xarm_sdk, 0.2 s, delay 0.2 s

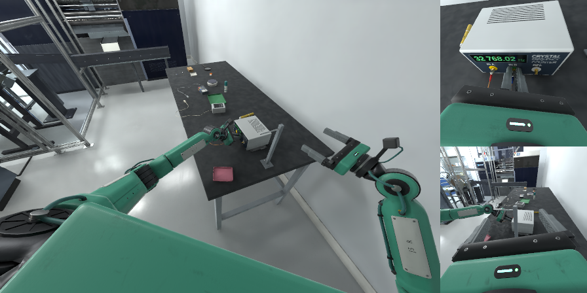R 563 -194 304, 64 77 -7, 77 -63 13, 110. L 781 103 41, 63 -57 -54, -76 -59 -27, 8. Camera 129 21 656, 65 19 -74, 28 -96 0
right.set_servo_cartesian([562.9, -194.1, 303.6, 119.1, -81.7, 111.5])
right.set_gripper_position(850)
left.set_servo_cartesian([780.5, 103.0, 41.4, -153.3, -53.2, -74.4])
left.set_gripper_position(63)

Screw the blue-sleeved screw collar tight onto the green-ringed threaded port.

right.set_servo_cartesian([564.3, -194.0, 303.0, 119.1, -81.7, 111.4])
left.set_servo_cartesian([776.3, 101.7, 38.9, -116.1, -33.4, -101.6])
left.set_gripper_position(156)
